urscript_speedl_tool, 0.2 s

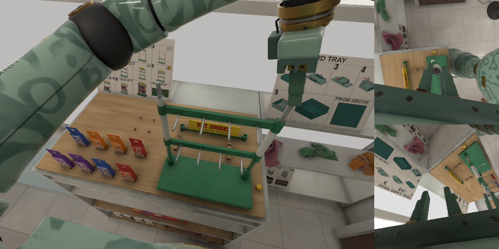R 480 99 238, -25 91 34, -70 7 -71, 30. L 201 204 243, 29 94 -17, -51 0 -86, 17. Base. Head 12 50. Camera 612, 0 77 64, 100 0 0

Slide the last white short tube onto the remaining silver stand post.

speedl(in_tool([0.000, 0.000, 0.000, 0.00, 0.00, 0.00]), a=5) # right
rq_move(186) # right
speedl(in_tool([-0.028, 0.003, 0.072, 0.00, 0.00, 0.00]), a=5) # left
rq_move(255) # left
set_base([0.000, 0.000, 0.00])
set_head([0.00, 0.00])
